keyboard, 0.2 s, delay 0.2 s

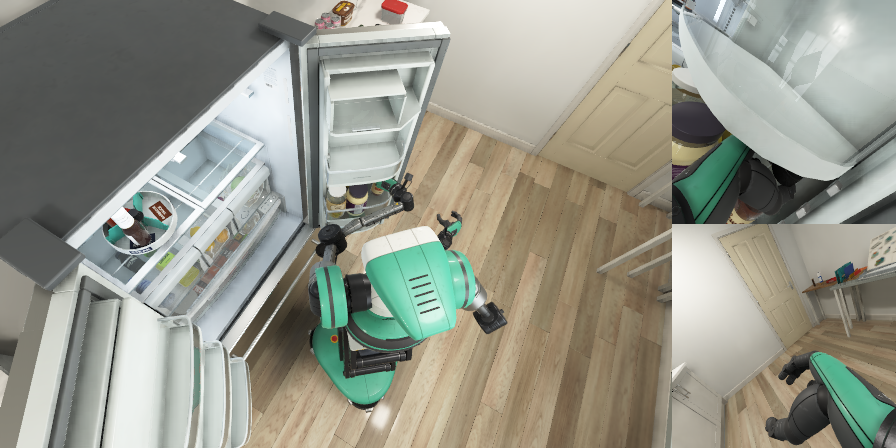R 571 1385 828, -14 42 89, 99 0 15, 54, tips 15 12 124, 24 81 125, 7 82 125, -10 40 66, -21 39 60. L 260 1188 953, 17 27 95, 98 0 -18, 9, tips 13 -28 123, 23 -52 124, 6 -53 125, -10 -41 60, -21 -40 54. Base. Camera 1615, 4 87 49, 100 -4 0

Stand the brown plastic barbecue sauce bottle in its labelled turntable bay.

L> r5 s25 i7 q1 j3 x9 little 0 -1 -2
